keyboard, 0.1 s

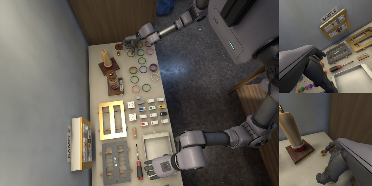R -92 989 719, -26 85 -46, -80 7 59, 47, tips 15 4 123, 24 88 125, 5 44 74, -11 40 66, -27 37 59. L 85 804 -31, 0 100 0, 95 0 30, 96, tips 15 12 123, 26 -105 124, 5 -106 125, -16 -106 122, -40 -102 103. Base. Camera 1062, 0 93 36, 100 0 0

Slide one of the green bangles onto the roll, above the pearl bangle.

R> d22 f7 w8 i1 e3 x1
